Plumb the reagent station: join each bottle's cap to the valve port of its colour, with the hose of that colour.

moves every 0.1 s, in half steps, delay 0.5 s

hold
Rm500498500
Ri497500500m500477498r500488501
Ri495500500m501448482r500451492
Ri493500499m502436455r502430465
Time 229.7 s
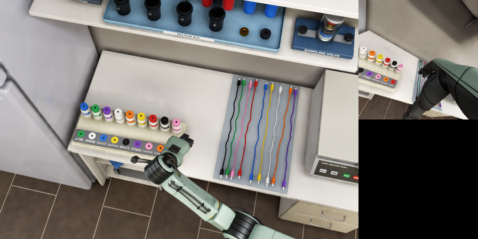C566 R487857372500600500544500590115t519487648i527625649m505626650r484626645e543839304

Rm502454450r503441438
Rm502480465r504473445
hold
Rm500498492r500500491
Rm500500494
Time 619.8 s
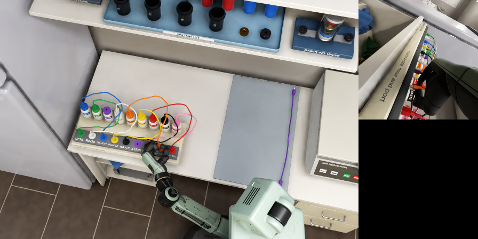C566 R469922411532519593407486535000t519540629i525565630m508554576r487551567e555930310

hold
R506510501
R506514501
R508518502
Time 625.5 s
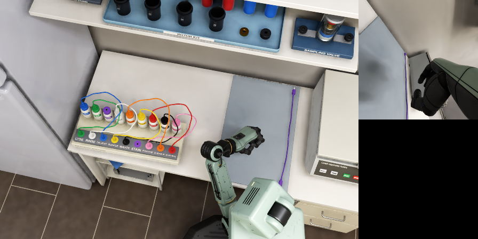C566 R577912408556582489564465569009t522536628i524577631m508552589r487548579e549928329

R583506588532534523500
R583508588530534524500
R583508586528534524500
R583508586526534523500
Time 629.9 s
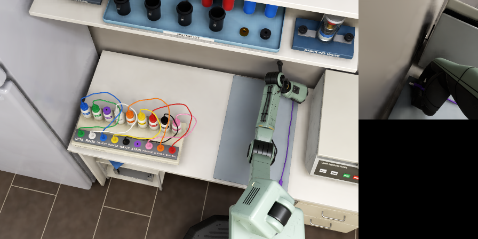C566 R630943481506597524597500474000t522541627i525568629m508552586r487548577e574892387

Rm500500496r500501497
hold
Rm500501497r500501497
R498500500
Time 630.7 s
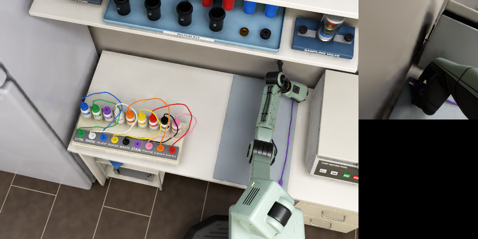C566 R630942481506597525597500474000t523542628i524568630m508553577r487549570e574892387

Rt501510495i503488493m500501498r499501498
R500496500t500509495i501489493m500500499r499501499
Rm500500501r500500501
hold
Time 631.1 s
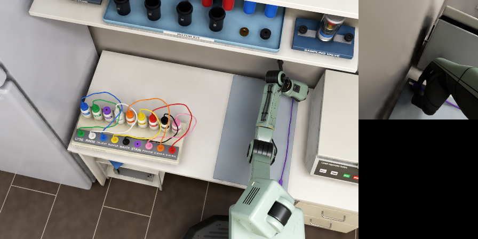C566 R630938480506597524597500474000t523542628i525568631m508554575r487552567e574892388

hold
hold
hold
hold
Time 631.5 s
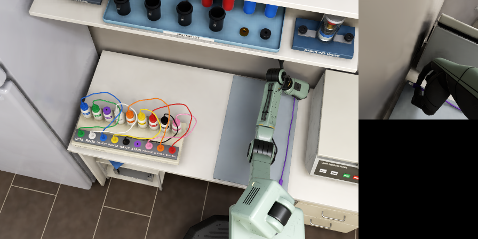C566 R630936481506597524597500474001t522541628i525568630m508555574r486552566e574892388

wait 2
R495484493
R487466485
R473456470499494496500
R463452458497490493500t502513494i503487492m500499501
R457454451496484491500t503517492i504483489
R452466444492476486500t503519490i504481487
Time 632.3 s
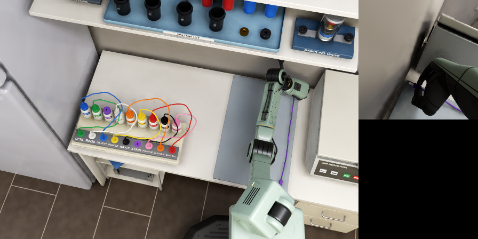C566 R630935480506597524597500474001t522541627i524568630m508555575r486552567e574892387

R445478436489472482500t502521488i503479485
R437482428484466477500t503524486i505477483
R426484418477460473500
R420484411471458470500
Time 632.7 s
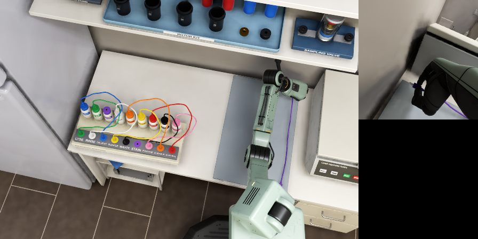C566 R624925473508597524598497479001t523541628i526568630m508554575r486552567e569901381

R416484408467456469500
R416486408463456468500
R418486410463458468500
R419488413461458470500
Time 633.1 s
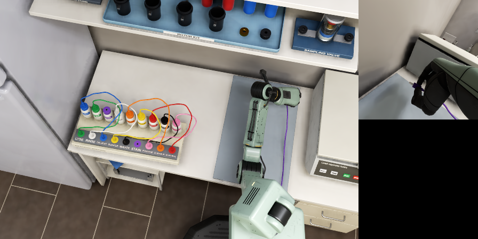C566 R611920458518597519598481504000t523542628i525568630m508554576r486552567e560914365

R421488413459458470500
R423488416459458468500
R426490418462458466500
R430492421462458466500
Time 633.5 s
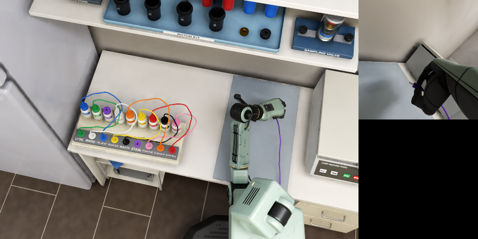C566 R594916438537593505584464541000t523542628i525568630m508554576r486552567e551924346

R431492423464460466500
R435494426464460466500
R439494429464458464500
R444494432468458463500
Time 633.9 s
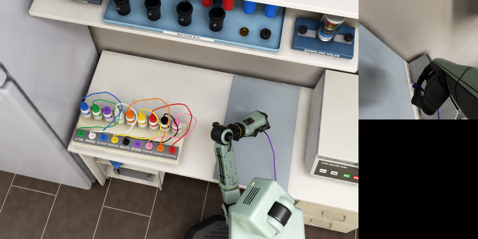C566 R578912418559581496556463574000t523542628i525568630m508554576r486552567e549928328

R447496437472458464500
R448498443476458465500
R446502451482458468500
R443506458487458473500
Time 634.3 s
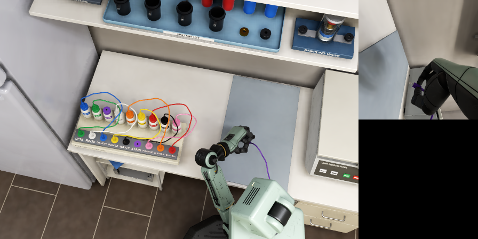C566 R564909402579561499520475595000t523542628i525568630m508554576r486552567e553930313

R436510465492458478500
R428512470497456483500
R424514471500456488500
R416516471502456490500
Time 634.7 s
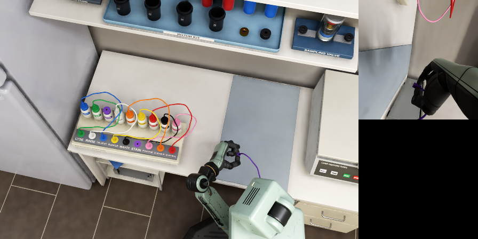C566 R553907389590539518484492598000t523542628i525568630m508554576r486552567e565929303

R410518472504454491500
R398520470508452491500
R388520468507454493500
R381514473505460497500
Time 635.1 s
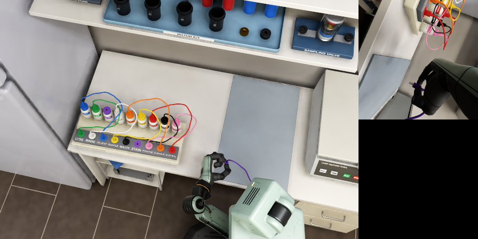C566 R538908383585526546452501588000t523542628i525568630m508554576r486552567e577927302

R378502480504468501500
R378488490500476502500
R378476500498482502500
R375466506496486501500
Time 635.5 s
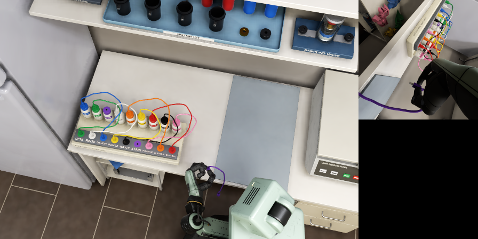C566 R517912377566518573425501566000t523542628i525568630m508554576r486552567e582926309

R374462508494486501500
R376460508494486501500
R378462509495486503500
R378462517495488503500
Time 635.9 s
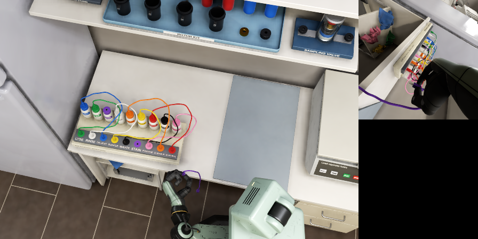C566 R490911374549517586413500549000t523542628i525568630m508554576r486552567e565930311

R383460526496490501500
R393460544498490502500
R404460565
R413460581
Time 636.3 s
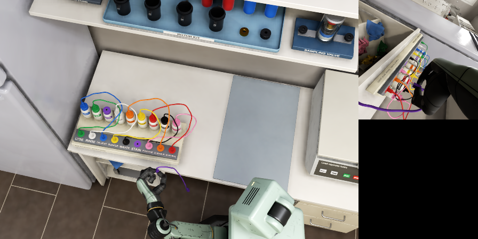C566 R463903376541520589409502542000t523542628i525568630m508554576r486552567e538929311

R417460590
R419460592
R421460592
R434468599
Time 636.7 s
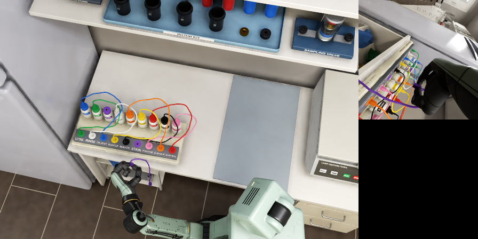C566 R439894383536523591407502536000t523542628i525568630m508554576r486552567e516922315

R450480608
R467492618
R480500624
R490508622
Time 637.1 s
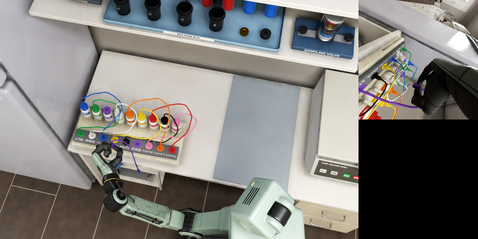C566 R421886402536523591407502537000t523542628i525568630m508554576r486552567e497912325

R497516611
R502524586
R503532558
R502530531
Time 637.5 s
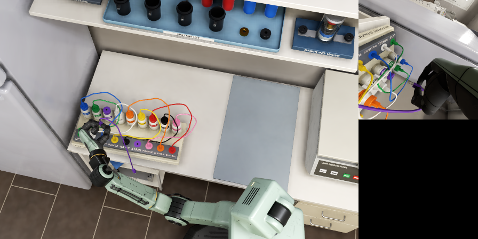C566 R411882426536523591407502537000t523542628i525568630m508554576r486552567e489902338

R502522511
R502512502t502520489i504479485m500500499
Rt501516492i503482488m500501498r500501499
Rt501512494i503486491m500501497r500501498
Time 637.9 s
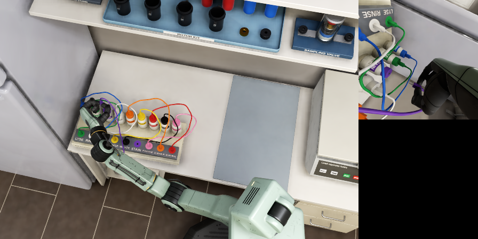C566 R410886447535523591407501536000t523542628i525568630m508554576r486552567e489898347

Rt501509496i502489493m500501499r500500499
Rm500500501
hold
hold
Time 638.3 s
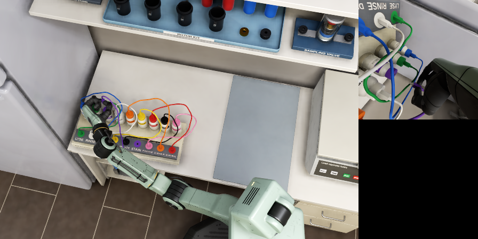C566 R410890450535523591406501535000t523542628i525568630m508554575r486552567e490898347

Rr500499501
R500500498
R501510496
R500524492500500498500
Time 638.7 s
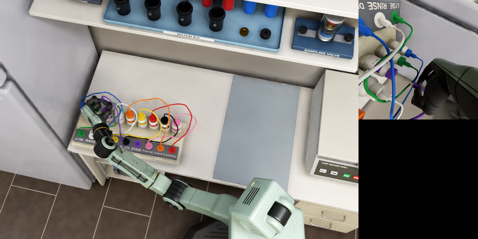C566 R410890450535523591406501535001t523541628i526568630m508555574r486552566e490899347

R500536492
R499544494502500498500
R501538496
R500526498
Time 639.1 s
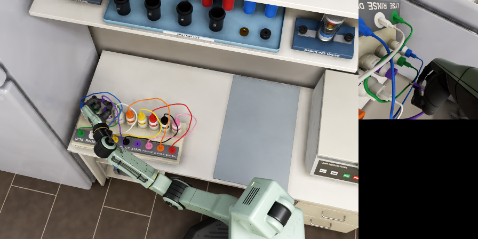C566 R410890449534523591406501535001t523541628i526568630m508555575r486552567e491899347

R500512500t501512494i502486491m500499501
Rt500510496i501489493
hold
hold
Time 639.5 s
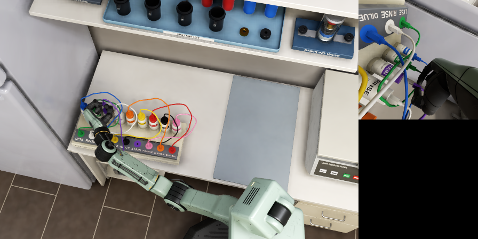C566 R410899448535521591406502535001t523541628i526568630m508555575r486551567e492901345

hold
R500502500
R500506500498500500500
R502510500
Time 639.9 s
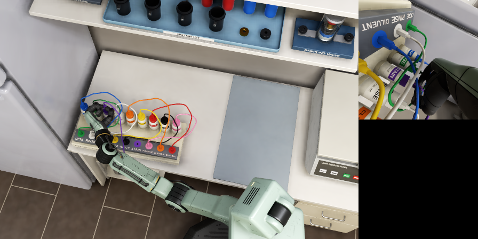C566 R410901448535521591406502535000t523541628i525568630m508554576r486551567e492902345

R502512500498500498500
R502510500
R500508500t501512495i503487494
Rt501515493i503485492r500500501
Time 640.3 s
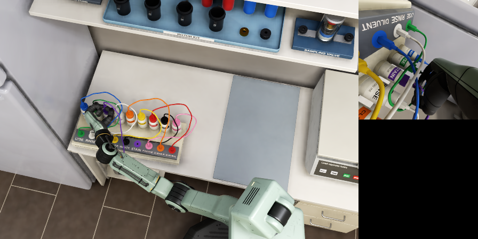C566 R410901448535521591406502535000t523541628i525568630m508554576r486551567e492901345

Rt502518491i503482489
Rt502520489i502478486
Rt503523487i504476484
Rt505526484i506473481
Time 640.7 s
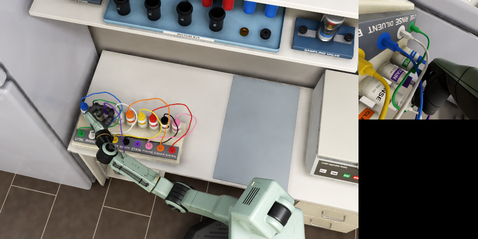C566 R410903448535522591406503535000t523541628i525568630m508554576r486551567e493902345

R504508503500500500500i506473480
R504512503500500502500t505527484
R506516503499500504500
R506518503501500504500
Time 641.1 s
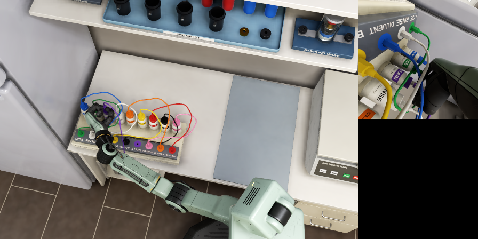C566 R410904448535522591406503535000t522542628i525568632m508554576r486552568e493902345

R506520503
R505522505500502502500
R505522505
hold
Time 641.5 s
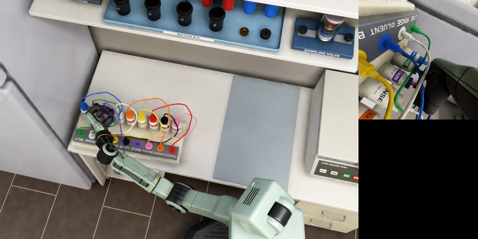C566 R410905448534523591406502535000t522543628i524568632m508554576r486552568e493902345

hold
hold
R503520505500500498500
R503522505500500500500
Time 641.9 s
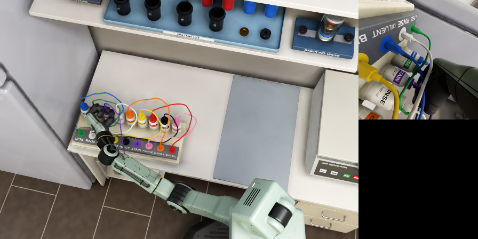C566 R411905448534523591406498535000t521543628i524568632m508554576r486552568e494903345

R505524505500500502500
R505526505500500502500
R507530505500500502500
R507532507
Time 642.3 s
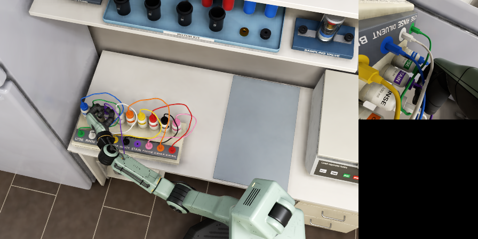C566 R411906448534523591406498535000t521543628i524568632m508554576r486552568e494903345

R505528507
R503520507499502494500
R503514505498502491500
R501508504498500491500
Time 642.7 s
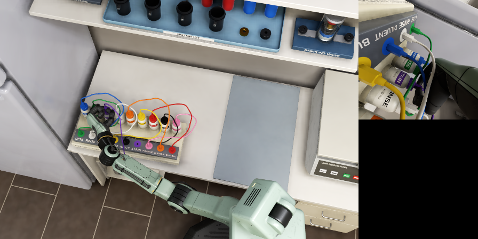C566 R411907448533523592406495535000t520543628i524569632m508554576r486552568e495904344

R501506504
hold
hold
R500502502500500500500
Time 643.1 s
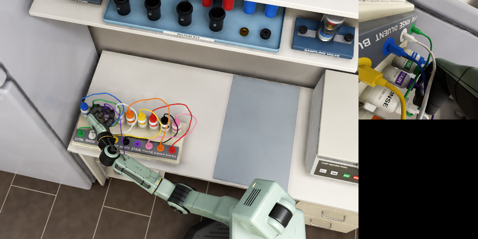C566 R411907448534523591406497535000t520543628i524568632m508554576r486552568e494903344

hold
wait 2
R500500500500500500500
hold
hold
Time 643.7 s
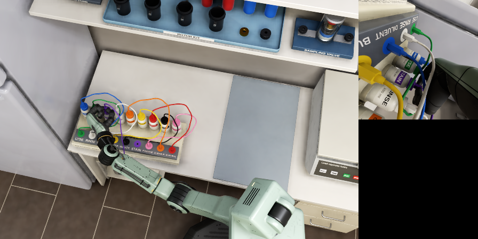C566 R411906448534523591406499535000t521543628i524568632m508554576r486552568e494903345

hold
Rt505526484
R502504502t504518490i504481487m500499504r500499503
R501506504500500498500t502504497i501497495m500498509r500497508
Rt501494501i499507498m500499508r500499508
Rt501493501i498509499m500500507r500499507
R502506502t502492501i499509499m500500503r500499505
Rt501496500i499509500m500500503
Rt500499500i499508501m500500503
Ri499508502r500500501
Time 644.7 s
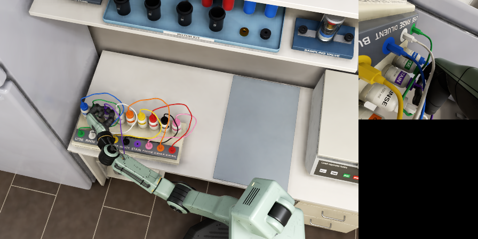C566 R411906448534523591406499535000t521542628i524569631m508552582r487549573e494903345

R495498503t500501500i499508503
Rt500501500
R494496499i498508503
R493494493i498509503
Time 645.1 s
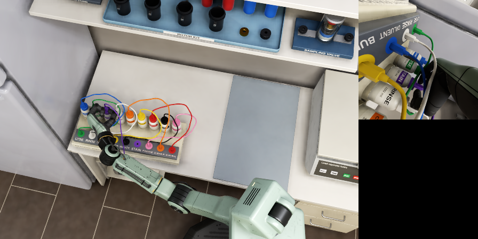C566 R411907448533523592406499534009t523535629i524574628m508552587r487548579e495904344

R492490480m500500501
R491488472
R492490470i500501501
R497492475i501495499
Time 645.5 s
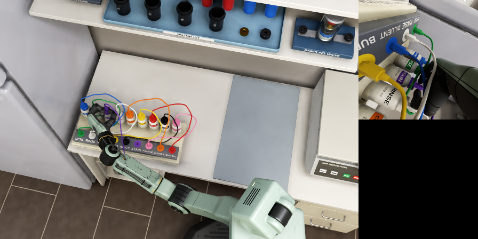C566 R411907447533523592406499534009t522536629i524576630m508552589r487548580e495904344

R499496485500502500500i501494499
Ri501495499
Ri500497499
hold
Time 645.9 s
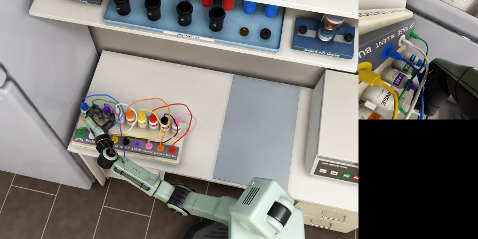C566 R409905442534523591406499535012t523536629i522583632m508552590r487548580e494904342

R500498498t500496500i500503500
R498498489t500493500i499507500
R496496481t500490500i499510500
R495496473t499489501i498510500
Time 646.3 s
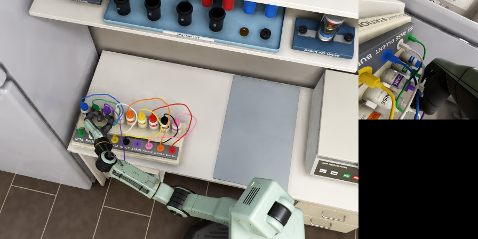C566 R409904440534523591406499535009t522536629i523577631m508552590r487548580e494904341

R494494460t498489506i498510506
R486490436t496491508i498509509
R480486415t496494507
R478486396t498496504
R478486392t500498503
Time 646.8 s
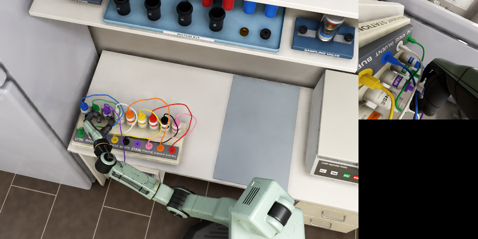C566 R409904437534523591406499535021t522528629i522585631m508552590r487548580e494905339

R481488409
R486490434t501500500
R494494468
R498498491
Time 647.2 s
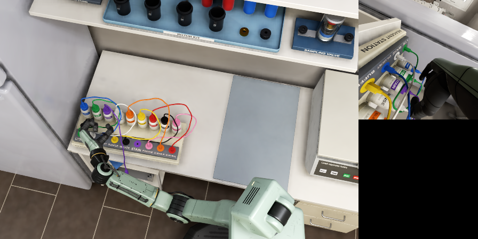C566 R405902422534523591406499535037t518517637i520596639m508552590r487548580e493907331

hold
hold
R507512493498500500500t501503496i500498496
R518526483496498499500t502506491i501494491
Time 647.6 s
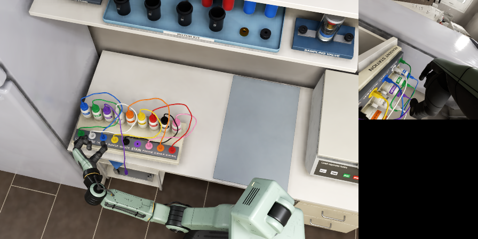C566 R402899404534523591406499535039t519516639i520596640m508552590r487548580e491907324

R531546467494496501500t503509491i502492491
R541562457491494502500t502510494i502491495
R545574456489494502500t501508498i501496499
R545580460489494502500t500500499i501496500
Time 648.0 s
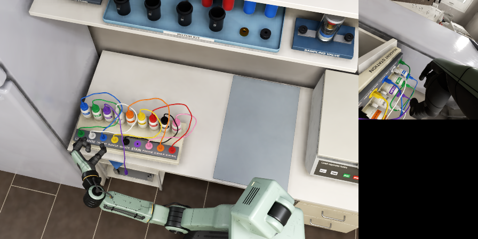C566 R402899404534523591406499535038t519516638i520596640m508552590r487548580e491907324

R538582471489496502500t500497500i500497500
R531584479490496500500t500499500
R527582485490494500500i499500500
R527584487489494502500t500506499i501495498m500500498r500500498
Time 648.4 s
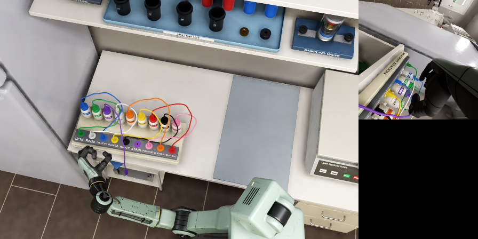C566 R409911396531528591405501532023t522527629i522586630m508552590r487548580e503916320

R527582487489496502500t500501500i500499500m500501500r500501500
R527582487492496500500t500502500i500498500r500501500
R525578489492494500500i500502501m500500501r500500501
R523572488491494502500
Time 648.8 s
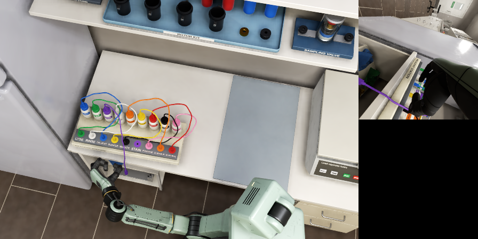C566 R417930390526536590404502528021t522527629i523582630m508552590r487548580e515922317

R516552491493496503500
R511532496496498501500
R504514499
R500504498498500500500
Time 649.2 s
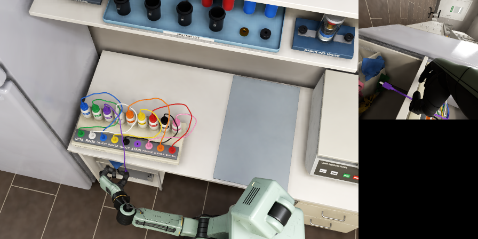C566 R422948387523542588403503524017t522530628i523580630m508553589r486549580e524925316

hold
hold
R503512507
R504524513
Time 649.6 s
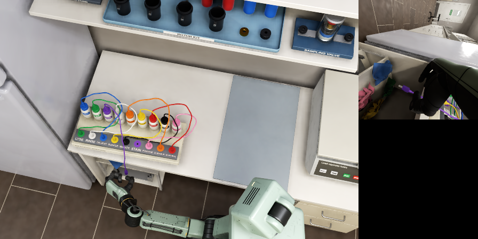C566 R425958385520546587402503521017t522531628i523582630m508552590r487549580e528927315

R505528517502500500500
R508526522
R507520526
R507510526
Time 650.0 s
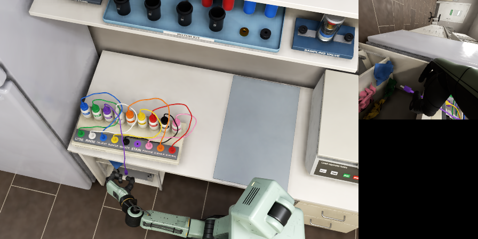C566 R425959385520546586402503521017t522531628i523582630m508552590r487549580e528926316

R506504522
R505504515
hold
R500500502
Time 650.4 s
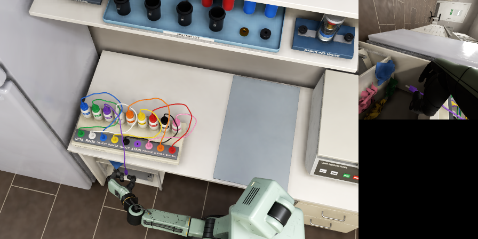C566 R427965390520546587402503521017t522531628i523582630m508552590r487549580e528927317

hold
hold
Rt500501500i500499500
Rt500505500i500495500
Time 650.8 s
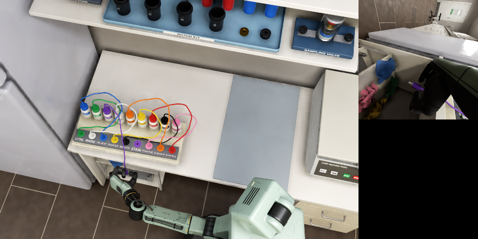C566 R428966394520546587402503521017t522531628i523582630m508552590r487549580e529927317

hold
Ri500495500
Rt500502500i501495500
Ri501495500
Rt500502500i501495500
Rt500503500i500495500
